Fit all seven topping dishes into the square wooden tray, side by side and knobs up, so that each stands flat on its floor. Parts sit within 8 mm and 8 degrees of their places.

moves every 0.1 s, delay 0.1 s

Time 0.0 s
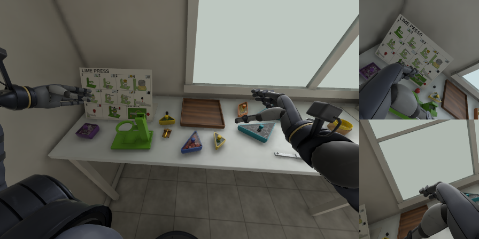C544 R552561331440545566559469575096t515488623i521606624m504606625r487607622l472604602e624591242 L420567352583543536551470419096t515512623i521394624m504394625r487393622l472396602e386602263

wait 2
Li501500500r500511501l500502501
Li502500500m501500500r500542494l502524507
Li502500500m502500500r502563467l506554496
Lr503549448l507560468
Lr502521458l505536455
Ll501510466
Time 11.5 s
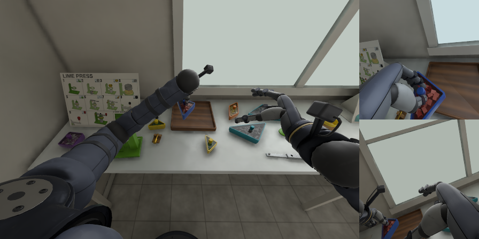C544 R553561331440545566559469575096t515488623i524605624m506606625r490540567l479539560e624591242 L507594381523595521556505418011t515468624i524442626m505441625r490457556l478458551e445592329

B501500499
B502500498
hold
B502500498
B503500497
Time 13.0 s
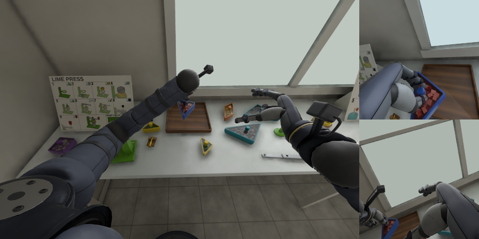C544 R552561331440545566559469575096t515488623i524605624m506606625r490540567l479539560e624591242 L507594381523595521556505418011t515468624i524442626m505441625r490457556l478458551e445592329

B505500495
B505500495
B505500495
B506500495
B506500495
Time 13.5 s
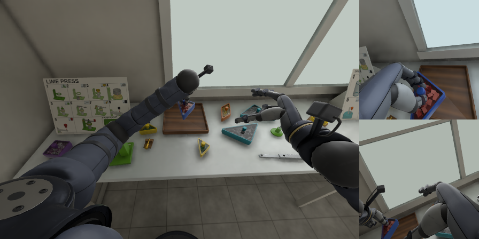C544 R552561331440545566559469575096t515488623i524605624m506606625r490540567l479539560e623591243 L507594381523595522556506418011t515468624i524442626m505441625r490457556l478458551e444592330

B496500504
B491499510
B490499511
hold
hold
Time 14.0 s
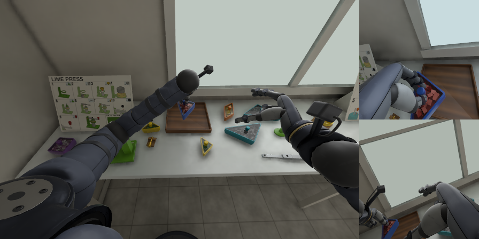C544 R553561331440545566559469575096t515488623i524605624m506606625r490540567l479539560e625591242 L508594381523595522556505418011t515468624i524442626m505441625r490457556l478458551e446592330

hold
hold
L499499500
hold
hold
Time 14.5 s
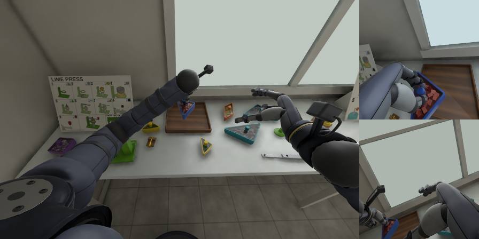C544 R553561331440545566559469575096t515488623i524605624m506606625r490540567l479539560e624591242 L507594381523595521556505418011t515468624i524442626m505441625r490457556l478458551e445592329

hold
hold
B500500500
hold
hold
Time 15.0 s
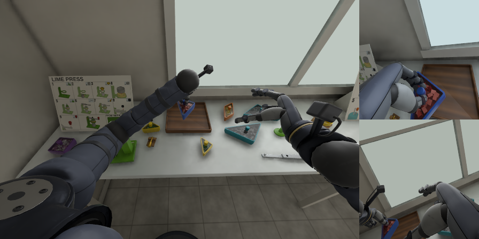C544 R552561331440545566559469575096t515488623i524605624m506606625r490540567l479539560e624591242 L507594381523595521556505418011t515468624i524442626m505441625r490457556l478458551e445592329

hold
hold
R500499500 L500499500
R500496499e500496500 L500495500e500496500
R500490499e500490499 L499489499e500489500
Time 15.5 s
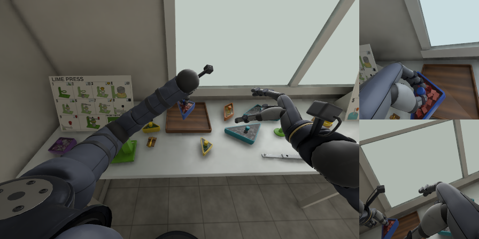C544 R552561331440545566559469575096t515488623i524605624m506606625r490540567l479539560e624591242 L507594381523595521556505418011t515468624i524442626m505441625r490457556l478458551e445592329

R500483499e500483500 L500482499e500483500
R500478499e500479502 L500478499e501479501
R500475500e500478503 L500475499e502478501
R500476500e500478502 L500476500e501478501
R499479500e500479501 L500478500e500479500
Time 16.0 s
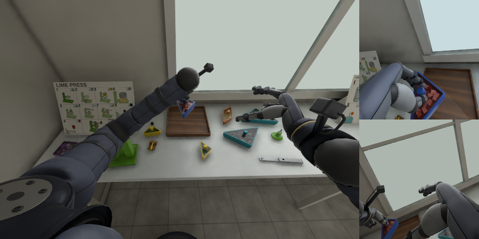C544 R553559331440545566559469575096t515488623i524605624m506606625r490540567l479539560e624590243 L507592381523595521556505417011t515468624i524442626m505441625r490457556l478458551e445591330

R499481499e500480500 L499480500e500480500
R500480499e500481500 L499480499e500480500
R500480499e500481500 L500479499e500480500
R500480500e500480500 L500479500e500480500
R500481500e500480499 L500480500e500480500
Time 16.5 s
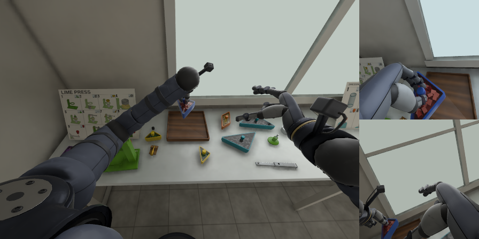C544 R552559331440545566559469575096t515488623i524605624m506606625r490540567l479539560e624590243 L507592381523595521556505417011t515468624i524442626m505441625r490457556l478458551e445591330

R500481500e500480499 L500480499e500480500
R500480499e500480500 L500479499e500480500
R500480499e500481500 L500480500e500481500
R500481500e500481499 L500481500e500481500
R500485500e500483497 L500485499e498482498
